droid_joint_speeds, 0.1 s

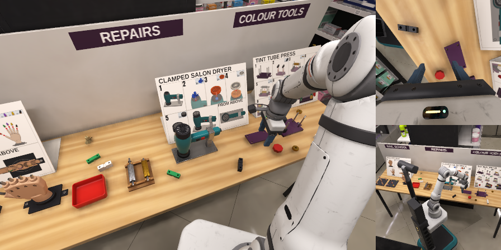R joints 2 22 115 -1 43 75, 525 -20 100, 0 -1 -100, 97 24 0, 70. Torso joints 479. Base. Camera 0 170 669, 65 17 -74, 25 -97 0

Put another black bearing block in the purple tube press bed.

[-0.42, -0.35, 0.70, -0.06, -0.39, 0.97, 0.37, 0.000, 0.000, 0.000, 0.00]
